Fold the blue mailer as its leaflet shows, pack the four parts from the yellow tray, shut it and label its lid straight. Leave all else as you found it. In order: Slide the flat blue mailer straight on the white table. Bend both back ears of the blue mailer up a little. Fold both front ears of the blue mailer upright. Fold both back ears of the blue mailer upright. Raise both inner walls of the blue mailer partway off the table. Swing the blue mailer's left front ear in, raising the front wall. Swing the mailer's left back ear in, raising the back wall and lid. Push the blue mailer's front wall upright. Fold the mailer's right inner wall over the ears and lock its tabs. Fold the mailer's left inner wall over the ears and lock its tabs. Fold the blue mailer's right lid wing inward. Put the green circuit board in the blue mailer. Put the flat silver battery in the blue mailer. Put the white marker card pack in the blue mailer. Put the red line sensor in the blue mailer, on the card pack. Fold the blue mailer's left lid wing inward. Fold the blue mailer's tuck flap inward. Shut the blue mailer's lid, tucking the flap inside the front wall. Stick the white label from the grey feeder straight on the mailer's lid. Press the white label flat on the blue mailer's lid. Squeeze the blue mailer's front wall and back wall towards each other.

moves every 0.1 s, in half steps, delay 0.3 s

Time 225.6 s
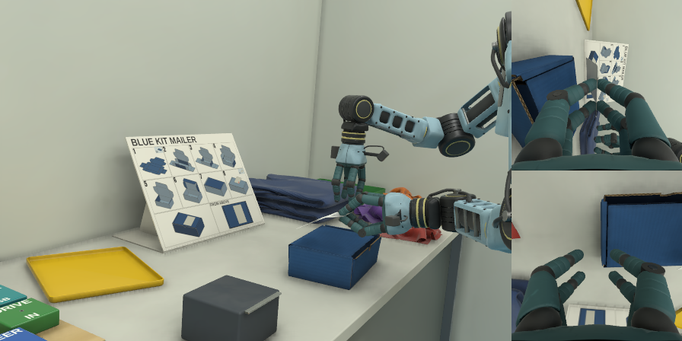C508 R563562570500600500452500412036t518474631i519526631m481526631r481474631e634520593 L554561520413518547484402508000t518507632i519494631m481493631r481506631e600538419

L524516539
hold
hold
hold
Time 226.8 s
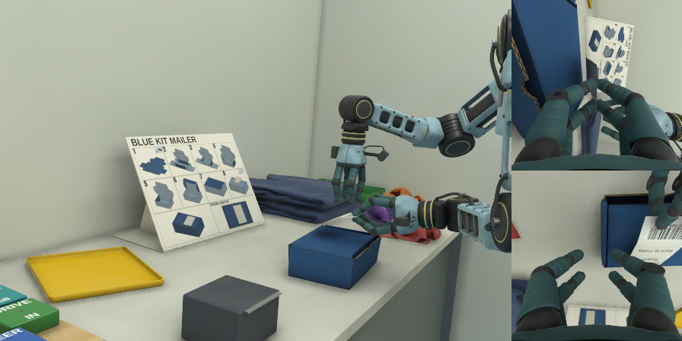C508 R563562570500600500452500412036t518474631i519526631m481526631r481474631e634520593 L565567540413517547485401508000t518507632i519494631m481493631r481506631e606543439

L501516496497498495500
R498500493 L500532494495496488500
R478510462 L502538492491498483500
R456520426500498500500 L504534493488498478500
R438526395 L506526494485500473500
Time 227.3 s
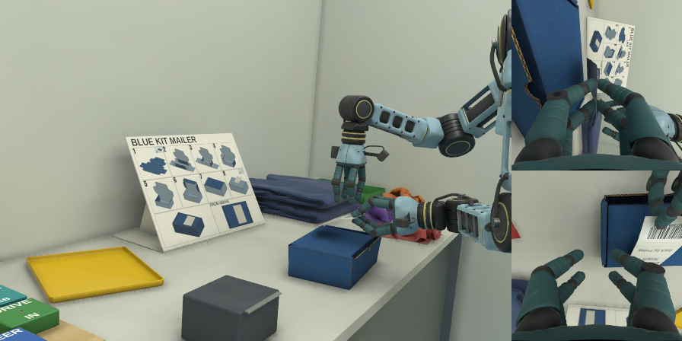C508 R563562570500600500452500412036t518474631i519526631m481526631r481474631e634520593 L564568540413518546484402509000t518507632i519494631m481493631r481506631e606543439

R433532390 L506520494486500471500
R445554406 L506512495490500478500
R460574431
R479572460 L504502499
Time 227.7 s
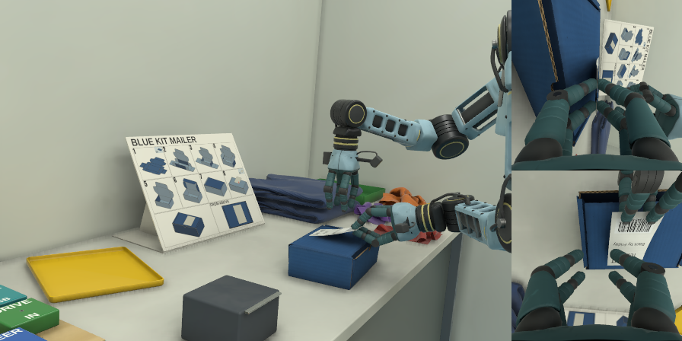C508 R555565558501600499453500412036t518474631i519526631m481526631r481474631e627521587 L565574539416533544471406515000t518507632i519494631m481493631r481506631e608543439

R491552481
R499532496501498502500
R502520499
R502516501 L502498499
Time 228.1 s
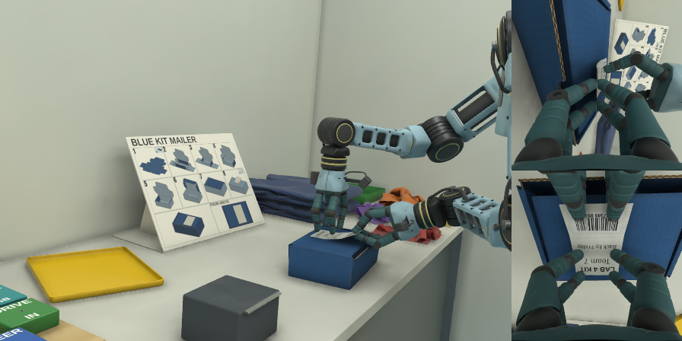C508 R548576547501600500453500412036t518474631i519526631m481526631r481474631e619523576 L565576538419541542464409519000t518507632i519494631m481493631r481506631e610543439

hold
hold
Rt500499500m500501501r500500501
Lt500497498i500508496
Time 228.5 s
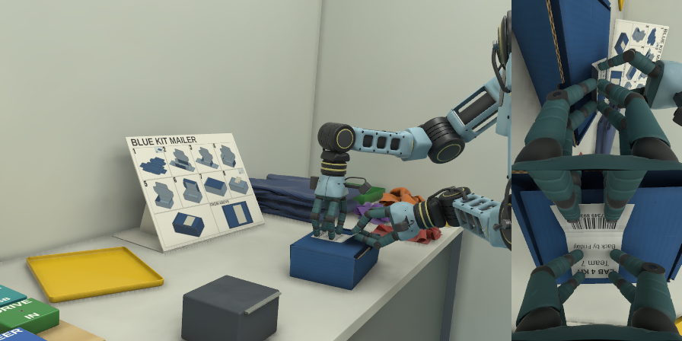C508 R548578547500600500454500411036t519474631i519526631m481525630r481474631e619523575 L565576538419541542464409519000t518507632i519493631m481493631r481506631e610543439

Lt500498499i500506498m500504499r500497499
R504516501 L502496499t500499499i500502499m500501499r500499499
R504518501 L501494498t500501500i500499500m500499500r500501500
Rm500502502 L500492500t500503500i500497500m500497500r500503500
Ri500501501 L500492500t500506501i500495500m500495500r500505500
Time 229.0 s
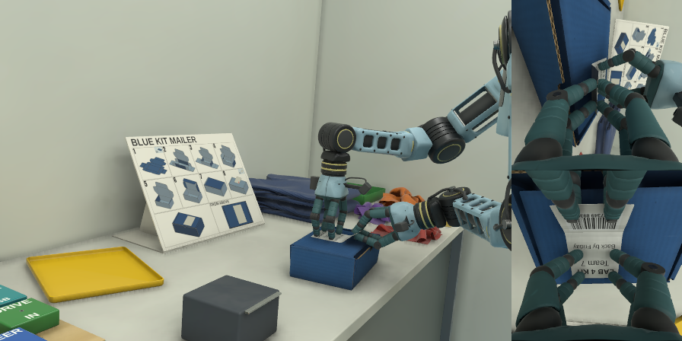C508 R548578547499600501454500411036t519474631i519526631m481525630r481474631e619523575 L565576538419541542464409519000t518507632i519493631m481493631r481507632e610543439

L502492499t500510500i500491499m500490500r500509500
L505492497t500507499i500492498m500492500
Rr500501501 L512492493
Rm500503501 L525490487
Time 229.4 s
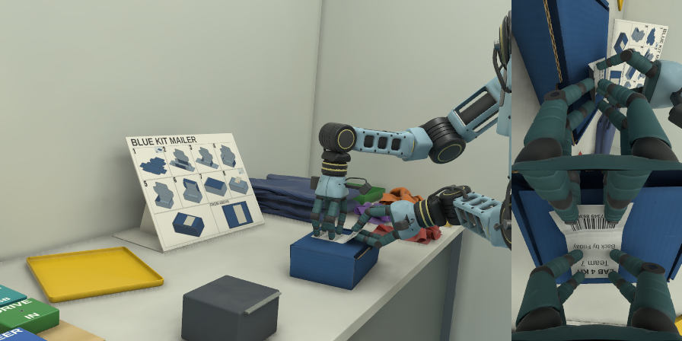C508 R548578547499600501454500411036t519474631i519525631m481525631r481474631e619523575 L565575538419541542464409518006t518510632i519488632m481490631r481509632e610543439

Ri500502500 L545484476i500502497
L565476465i500504498
Rm500503501 L582466458i500504500m500504499
Rt500501500m500503502 L585464455i500503501
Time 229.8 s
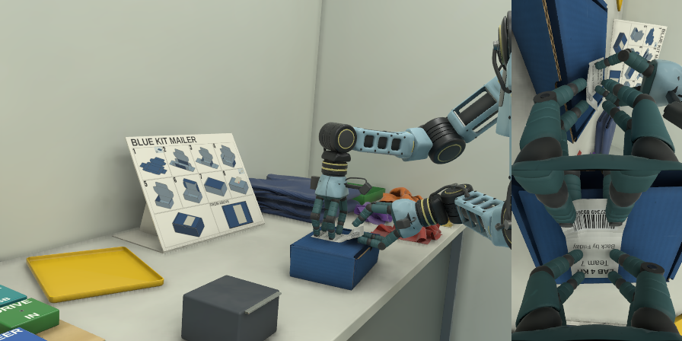C508 R548578547499600500454500411036t519474631i519525631m481525631r481474631e619523575 L566574538419540542464409518023t518517631i519478632m481479632r481517632e611543438

L564472467m500502500
Rm500504502
Ri500500501
R501518502i500499500 L498500499
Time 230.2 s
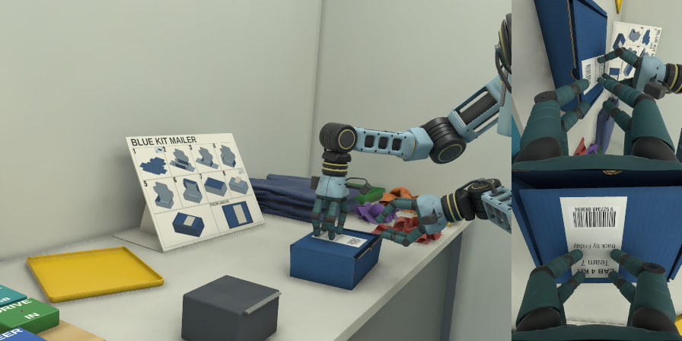C508 R548578547498600501454500411037t519473631i519526631m481525631r481474631e619523575 L579569531419541543464409519018t518517631i519482630m481483631r481517632e616541432

hold
R501516502
R501504502m500505502r500500502
R504490499
R522486490r500500501
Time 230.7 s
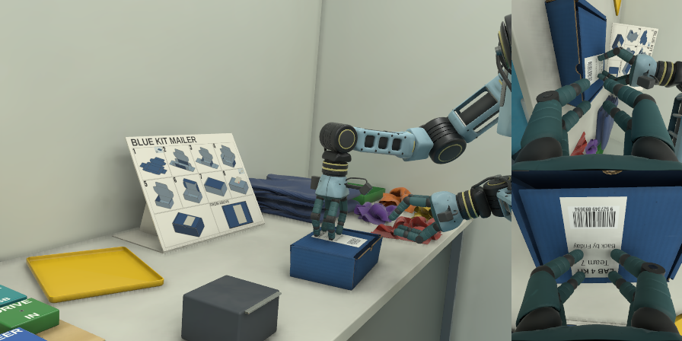C508 R548578547498600501454500411036t519474631i519526631m481525631r481474631e619523575 L584567529419540542464409518018t518517631i519483631m481483631r481517632e618540430

R538490478
R539504481m500499499r500500499
R525516487m500497498
R509520497
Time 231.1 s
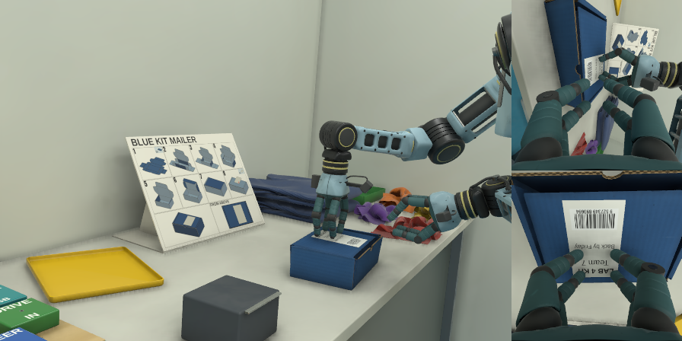C508 R549577546500600500454500411036t519474631i519526631m481529633r481474632e620524575 L583567529419541542464409519018t518517631i519483631m481483631r481517632e618540430

Rm500498499
R500500500
R502488499
R517486493
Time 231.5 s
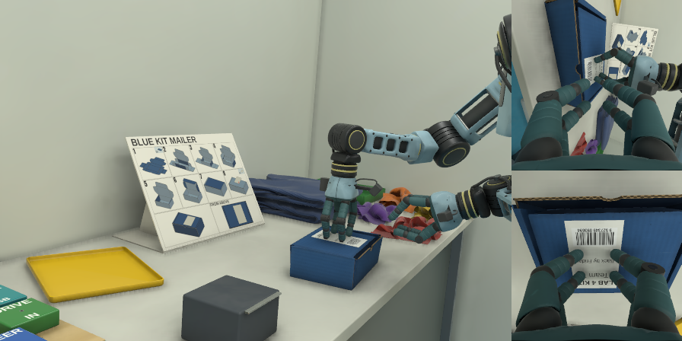C508 R553578544499600501454500411036t519474631i519526631m481527631r481474631e623525576 L584567529419541542464409519018t518517631i519483631m481483631r481517632e618540430

R532488485
R532504485
R520516489
R507522496
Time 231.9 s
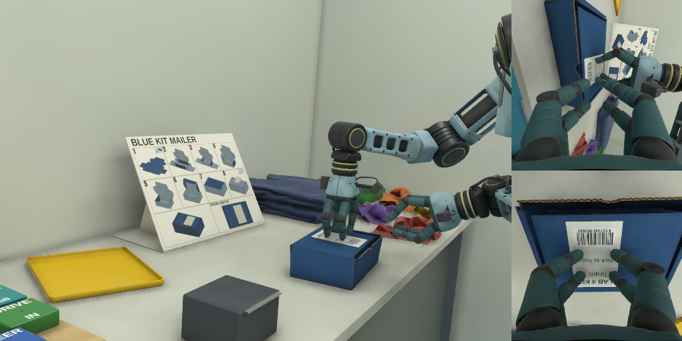C508 R554577543500600500454500411036t519474631i519526631m481526631r481474631e623525576 L583567529419541542464409519018t518517631i519483631m481483631r481517632e618540430

R501516498
R500500500
R502488499
R517484493
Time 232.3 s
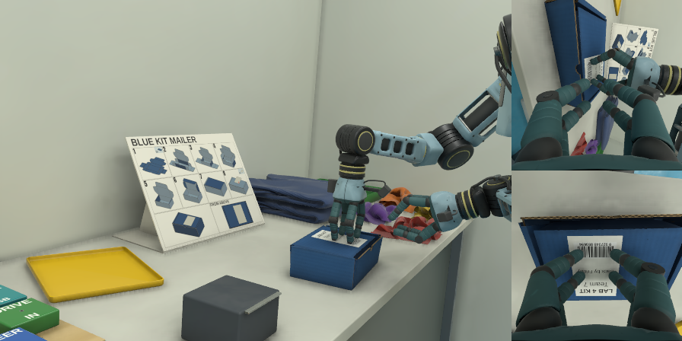C508 R558579542500600501454500411036t519474631i519526631m481526631r481474631e626527577 L583567529419541542464409519018t518517631i519483631m481483631r481517632e618540430

R530486484
R530502484
R520516489
R506522495
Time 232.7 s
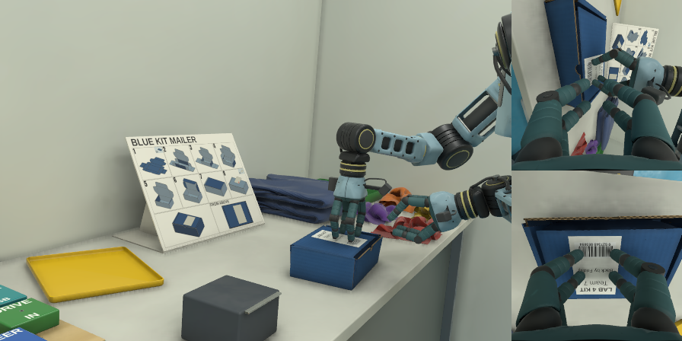C508 R559577541500600500454500411036t519474631i519526631m481526631r481474631e626527577 L583567529419541542464409519018t518517631i519483631m481483631r481517632e618540430

R500520500
R500514500
hold
hold
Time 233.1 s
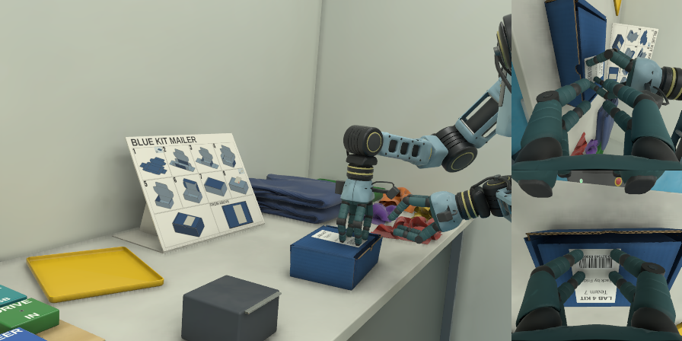C508 R562579539500600500454500411036t519474631i519526631m481526631r481474631e628528577 L583567529419541542464409519018t518517631i519483631m481483631r481517632e618540430

hold
R499484502t500503499i500495499m500497500r500504499 Lt500498499i500503499m500503499r500496498
R494458505t500511497i500484495m500485496r500516496 L499502502t500495498i500508497m500508497r500491496
R470450522t500519494i500472489m500473490r500528490 L500514506503500505500t500499500i500502499m500502499r500497499
R443458543t500520493i500471487m500471487r500529487 L501530509505500510500t500498500i500505499m500505499r500495499
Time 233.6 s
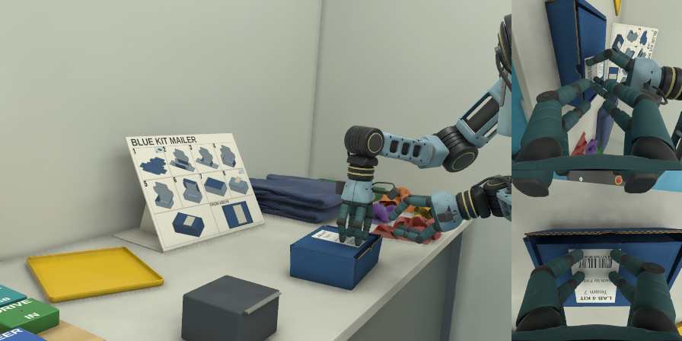C508 R562579539499600501454500411036t519474631i519526631m481526631r481474631e628528577 L584567529419541542464409519017t518517631i519483631m481483631r481517632e618540430

R423474560t500492503i500511504m500510504r500489504 L502540513506500514500t500502502i500496502m500496502r500505502
R413480566 L502544515506500514500
R411482567 L501544517508500515500
R413486566t500495501m500508502r500492502 L502544515509500513500
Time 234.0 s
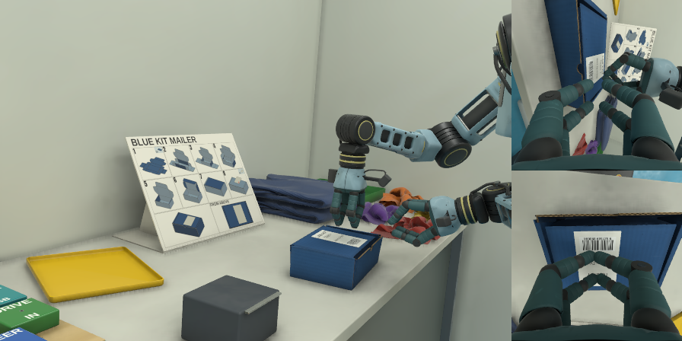C508 R556572544500600500454500411000t519491626i519503623m481506625r481494625e625526578 L583570530418537543467407517009t518514630i519488629m481489629r481511630e618540431

R421506560 L502544515508500515500
R432532550 L502544515507500512500
R457566533 L502546515506500514500
R478586516 L502542515507500512500
